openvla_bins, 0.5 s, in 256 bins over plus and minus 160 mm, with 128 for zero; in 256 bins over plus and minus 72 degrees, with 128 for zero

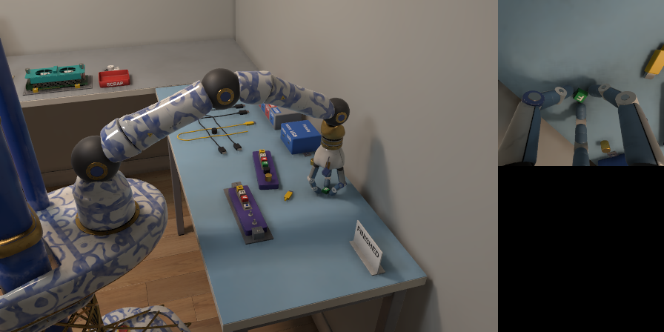R 228 65 1333, -1 83 56, -71 -40 59, 29, tips 0 -23 147, 19 11 147, -19 11 147. Base. Camera 806, 1 -83 -55

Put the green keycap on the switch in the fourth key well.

128 128 127 128 128 128 5 128 136 128 121 124 128 135 124 128 128 128 128
